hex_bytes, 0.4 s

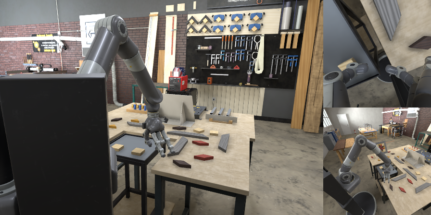R -40 484 1059, 2 100 -2, 61 -3 -79, 42, tips 0 -34 158, 30 124 157, 0 32 160, -30 124 157. Base. Camera 543, 0 24 97, 100 -1 0

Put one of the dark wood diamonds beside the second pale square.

8408A98067EF7FE8F8B878007DA8098008167EA80083581880080B7F4800800800
